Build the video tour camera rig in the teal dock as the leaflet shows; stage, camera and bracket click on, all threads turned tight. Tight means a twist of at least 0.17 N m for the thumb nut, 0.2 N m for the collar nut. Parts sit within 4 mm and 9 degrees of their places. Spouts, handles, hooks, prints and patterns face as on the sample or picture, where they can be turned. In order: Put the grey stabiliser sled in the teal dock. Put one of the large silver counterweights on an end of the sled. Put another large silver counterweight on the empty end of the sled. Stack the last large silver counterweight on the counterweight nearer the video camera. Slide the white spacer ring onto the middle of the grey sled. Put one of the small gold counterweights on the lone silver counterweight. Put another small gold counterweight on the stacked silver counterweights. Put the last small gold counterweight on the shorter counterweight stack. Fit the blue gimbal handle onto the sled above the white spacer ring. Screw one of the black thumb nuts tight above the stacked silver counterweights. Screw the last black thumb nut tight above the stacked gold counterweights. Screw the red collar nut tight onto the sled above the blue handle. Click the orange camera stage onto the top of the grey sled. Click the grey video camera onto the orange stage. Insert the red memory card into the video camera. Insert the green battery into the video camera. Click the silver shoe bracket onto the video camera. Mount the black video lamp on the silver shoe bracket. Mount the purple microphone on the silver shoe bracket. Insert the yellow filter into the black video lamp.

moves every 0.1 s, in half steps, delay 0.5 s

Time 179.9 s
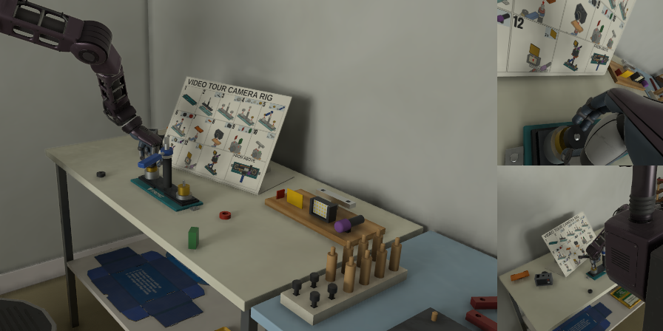C520 R426644644500600499600500498032t512517604i520561605m506561605r492534552l482534547e398550599

R500498500503470501500t500504500i500495500m500496500
R498500501500496500500t500499500i500499500
R498500501500532500500t500505499i499498499e491524489
R498500501500568500500t501511497i499496498m500496498r500500497l500500498
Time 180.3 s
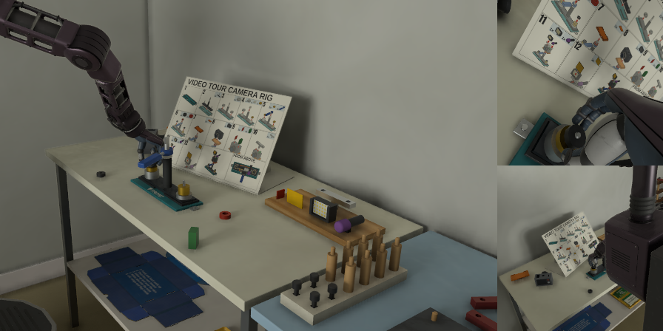C520 R426644644500600499581501558031t512518604i520561605m506561605r492534554l482534548e400551584

R499500498500598500500t502516496i499494498m500495498e484538516
R500498500499616498500t502514497
R498498501499624498500i499493499m499494499r500500498l501500498e484530570
R498498501499626498500m499494498r500500498e487510594
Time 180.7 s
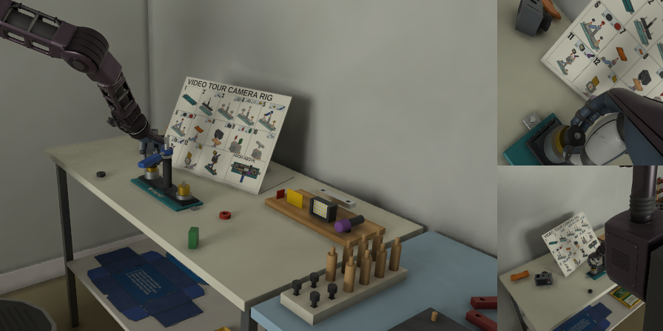C520 R426644644500600500564500577024t513521604i520557605m505557605r492534555l482533550e399552580

R498500501499620498500t501513496r500500498l501500498e487488615
R500498500499614498500r500500498l500500498e482480618
R500496500499590498500e479484594
R500496500499564498500m500495498r500500498
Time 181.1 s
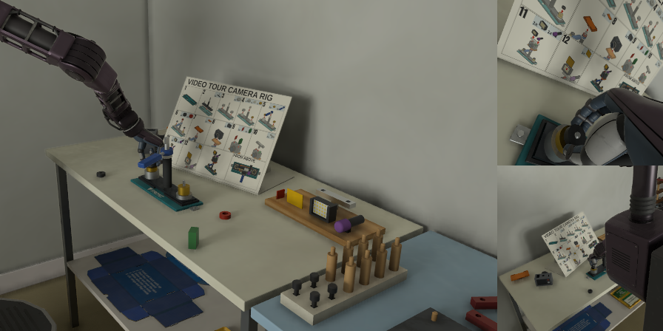C520 R426644644499600500596501528021t513522604i520556605m506557605r492534553l482533548e396559583

R499496498500538500500t501506499i500497499m500498499r500500499e488498538
R497498499500518500500t501500500i500501500m500501500r500500501l500500501
R498498501500504500500t500498500i500503500m500502500
R498498501500492500500t501496500i500505500m500504500
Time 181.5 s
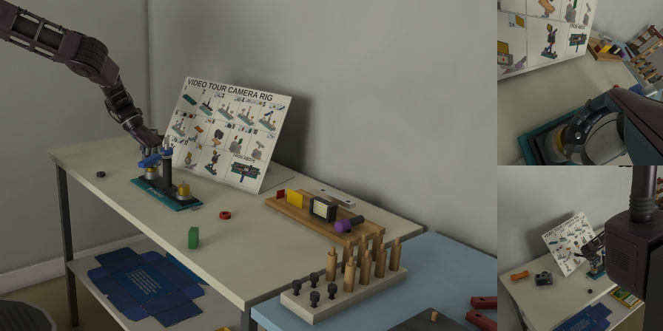C520 R426644644499600500586501449021t513523604i520556605m505556605r492534551l483533546e394559603

R500498500499470498500
R498498501499444498500m500502500
R498498501500422500500t500499500r500500502l500500501e528466462
R497498499500408500500i500501500m500501500l500500502
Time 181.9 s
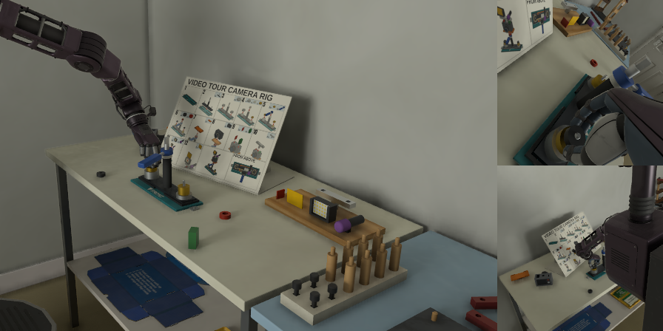C520 R426644644500600500565500424022t512521604i520556605m505557605r492534550l482533545e391558612

R496500498498402501500l500500503e527476437
R496500500498402501500r500500502e521490427
R496500500501400502500t500499500e517498420
R496498500501402502500r500500502l500500501e510506415
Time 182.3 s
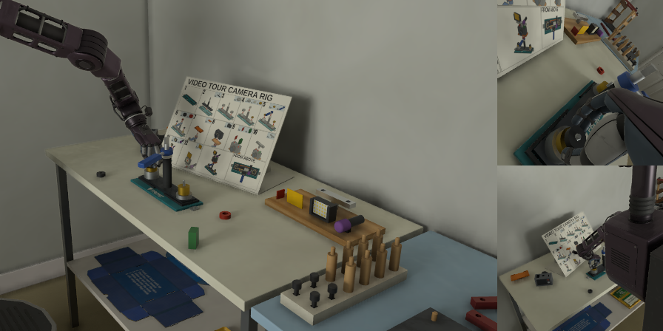C520 R427644644500600500578500438030t513518604i520560605m505560605r492534551l482533546e393556609

R497498499501406502500e503512416
R500498500502412499500t500501500i500499500e498512431
R502498499502426499500t500505500i500495500m500496500r500500501e498508450
R500498500502444499500
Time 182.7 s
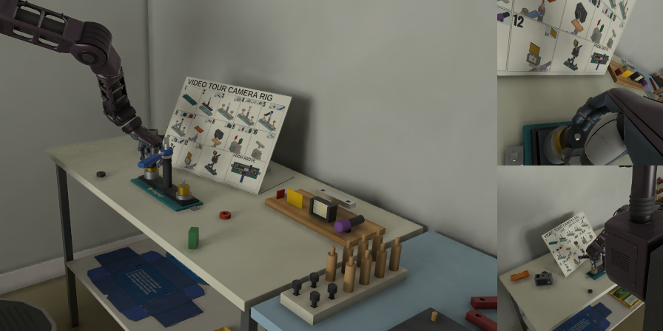C520 R426644644500600499600500498031t513518604i520561605m505561605r492534553l482533549e398551598

R501498502502470499500t500504500i500495500
R501498502500494500500t500504500i500496500m500496500
R500498500500528500500t500503500i499499500m501500500
R498500501500558500500t500508498i499498499m500498499r500501498l501500499
